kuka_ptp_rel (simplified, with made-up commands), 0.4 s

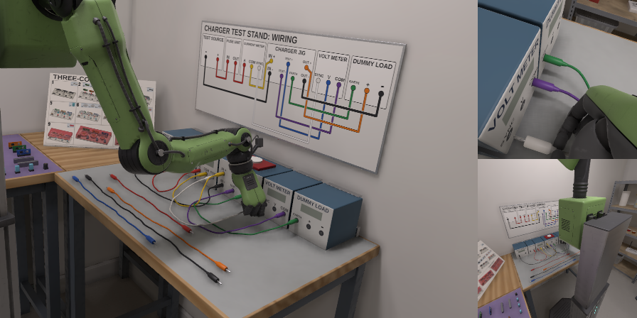R joints 11 17 83 -86 110, 499 -325 32, 34 31 -89, -23 -89 -39, 0, tips 17 37 106, 19 53 109, 7 44 64, -10 43 57. Torso joints 871. Base. Camera -399 -944 536, 76 58 -31, 63 -77 11

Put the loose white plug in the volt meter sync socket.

PTP_REL {A1 0.16, A2 0.19, A3 -0.12, A4 -0.01, A5 -0.05}
